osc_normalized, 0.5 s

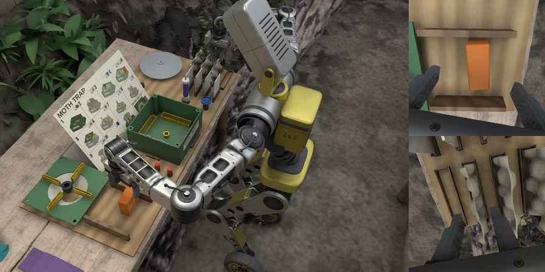R 386 -377 137, 0 1 -100, 100 0 0, 36. L 398 421 145, 1 0 -100, -98 20 -1, 96. Base. Camera -113 1003 1289, 24 -60 -76, -92 -40 3

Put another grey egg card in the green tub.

[-0.002, -0.018, -0.035, -0.007, -0.003, 0.004, 0.34, 0.000, 0.000, 0.000, 0.000, 0.000, 0.000, -0.74, 0.000, 0.000, 0.000]
